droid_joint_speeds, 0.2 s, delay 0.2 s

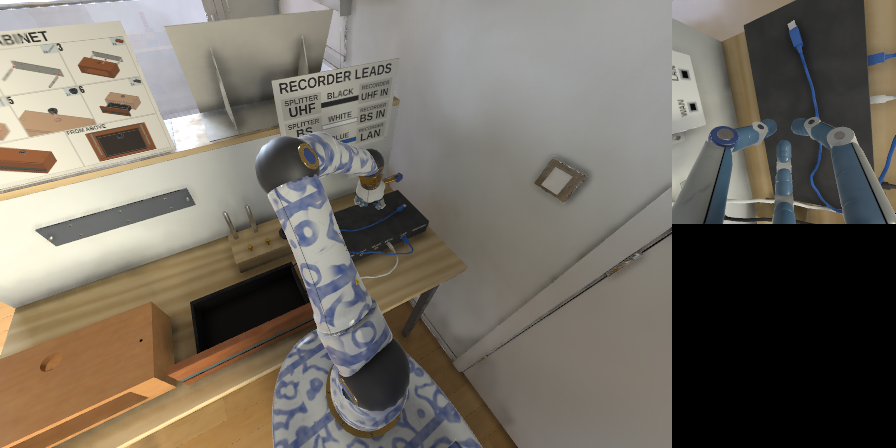R joints -4 46 -57 104 -119 -34 -35, 490 -361 939, 25 -34 -91, -60 68 -42, 21, tips 0 -18 146, 16 9 147, -16 9 147. Torso joints 546. Base. Camera 5 108 1568, 55 -37 -75, -55 -83 0

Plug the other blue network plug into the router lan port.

[-0.03, 0.21, -0.05, 0.06, 0.30, 0.43, 0.36, 0.85, 0.000, 0.000, 0.000, 0.000, 0.000, 0.000, 0.000, 0.000, 0.000, 0.000, 0.000, 0.000, 0.00]
